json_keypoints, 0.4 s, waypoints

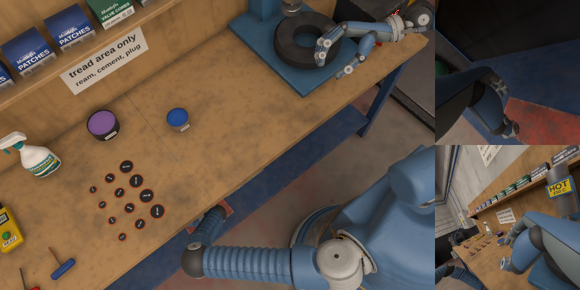R 511 -140 1118, -13 86 -50, 90 31 30, 46, tips 26 39 198, 37 110 200, 8 110 200, -22 112 194. L 613 515 310, 2 2 -100, -71 -71 -3, 100, tips 27 -12 198, 37 -138 200, 7 -138 200, -22 -139 194. Camera 55 566 2170, 40 -19 -90, -60 -80 -9
{"right": {"points": [526.6, -243.1, 1177.9, 481.6, -150.2, 1108.5, 540.7, -129.8, 1128.3], "thumb": [26.1, 38.8, 198.5], "index": [36.5, 110.5, 200.2], "middle": [7.5, 110.1, 199.6], "ring": [-22.1, 111.5, 193.8]}, "left": {"points": [610.5, 512.6, 429.5, 570.7, 472.8, 307.9, 655.3, 557.1, 311.3], "thumb": [26.7, -12.2, 198.0], "index": [36.8, -137.5, 199.6], "middle": [7.3, -137.7, 199.5], "ring": [-21.9, -138.8, 193.6]}}

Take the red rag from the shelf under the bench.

{"right": {"points": [526.4, -243.0, 1178.0, 481.7, -150.0, 1108.6, 540.5, -129.9, 1128.3], "thumb": [26.0, 38.8, 198.5], "middle": [7.5, 110.0, 199.6], "ring": [-22.2, 111.7, 193.8]}, "left": {"points": [611.6, 510.8, 370.5, 571.0, 470.0, 249.4, 655.8, 554.5, 251.7], "thumb": [26.9, -12.1, 198.0], "index": [36.8, -137.4, 199.6], "middle": [7.2, -138.3, 199.5], "ring": [-22.0, -138.7, 193.6]}}
